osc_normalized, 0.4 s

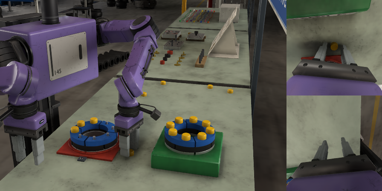R 393 -415 114, 0 0 -100, -96 -26 0, 44. L 484 -107 22, 0 0 -100, 7 -100 0, 46. Base. Camera 1086 -916 595, -52 77 -36, 83 56 0

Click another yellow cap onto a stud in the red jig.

[0.000, 0.000, 0.000, 0.000, 0.000, 0.000, 0.06, -0.002, -0.001, -0.012, 0.000, 0.000, 0.000, 0.02, 0.000, 0.000, 0.000]
